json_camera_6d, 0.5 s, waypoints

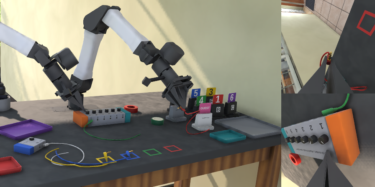R -209 57 1390, 50 76 41, -76 62 -22, 0. L 134 43 1241, 54 74 -41, -42 65 63, 7. Camera 434, 8 -97 -22
{"right": {"position": [-0.209, 0.057, 1.390], "rotation": [0.420, 0.201, -0.885, -0.757, 0.616, -0.220], "gripper": 0.000}, "left": {"position": [0.134, 0.043, 1.241], "rotation": [-0.728, 0.165, -0.666, -0.425, 0.654, 0.626], "gripper": 0.007}}

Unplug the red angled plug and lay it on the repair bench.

{"right": {"position": [-0.209, 0.057, 1.390], "rotation": [0.420, 0.200, -0.885, -0.757, 0.616, -0.220], "gripper": 0.000}, "left": {"position": [0.116, 0.120, 1.199], "rotation": [-0.582, 0.139, -0.801, -0.550, 0.659, 0.514], "gripper": 0.002}}
